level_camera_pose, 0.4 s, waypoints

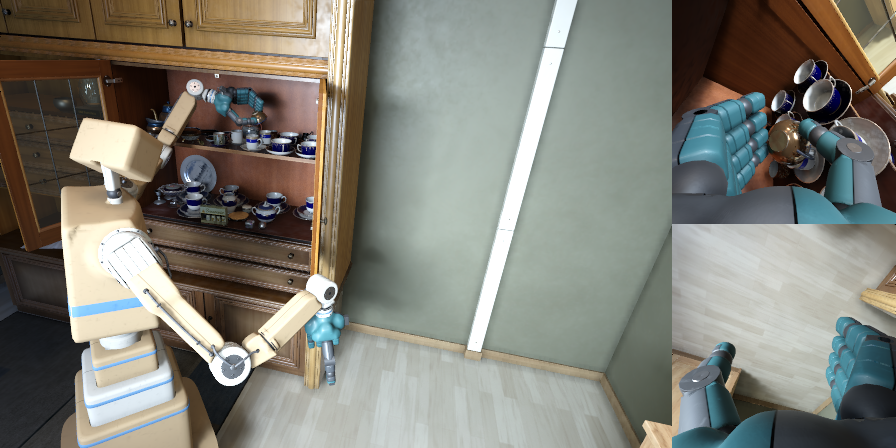R 31 935 1007, 11 99 -1, -16 2 99, 145, tips 0 -88 181, 43 83 184, 14 83 184, -14 83 184, -43 83 184. L -342 304 1820, 95 31 3, -23 76 -61, 46, tips 0 36 179, 43 -36 183, 14 -36 183, -14 -36 183, -43 -36 183. Camera 1618, 3 41 91, 100 -6 0
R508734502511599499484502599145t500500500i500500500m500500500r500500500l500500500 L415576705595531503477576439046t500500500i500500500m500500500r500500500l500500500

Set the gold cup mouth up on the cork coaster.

R495736501509599505490496599134t500505500i500493500m500493500r500493500l500493500 L435576690598521500483582445031t500494499i500503500m500503500r500503500l500503500
